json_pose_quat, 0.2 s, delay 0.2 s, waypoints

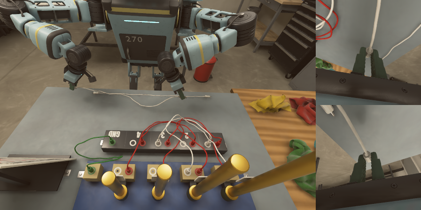R 385 -341 82, -1 -48 -88, 99 -12 6, 12. L 420 218 82, 6 48 -88, -98 -14 -15, 12. Base. Camera 920 75 593, -64 3 -76, -1 100 5
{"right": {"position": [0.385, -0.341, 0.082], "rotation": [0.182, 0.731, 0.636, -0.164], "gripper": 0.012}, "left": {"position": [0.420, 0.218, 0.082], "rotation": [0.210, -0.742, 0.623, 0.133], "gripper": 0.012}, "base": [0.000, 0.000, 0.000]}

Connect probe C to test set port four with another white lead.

{"right": {"position": [0.418, -0.296, 0.104], "rotation": [0.136, 0.768, 0.618, -0.093], "gripper": 0.000}, "left": {"position": [0.458, 0.199, 0.100], "rotation": [0.177, -0.800, 0.571, 0.055], "gripper": 0.000}}
